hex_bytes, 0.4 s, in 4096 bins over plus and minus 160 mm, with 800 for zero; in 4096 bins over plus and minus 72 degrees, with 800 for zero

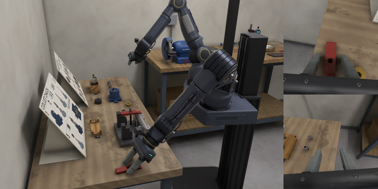R -62 496 1671, -35 68 65, 88 0 48, 42. L -57 674 821, -66 71 -24, -35 0 94, 50. Base. Camera 1542, 0 40 92, 100 0 0

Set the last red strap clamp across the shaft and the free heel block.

8008008008008008009E58018018027FF7FC7FFFFC800800800
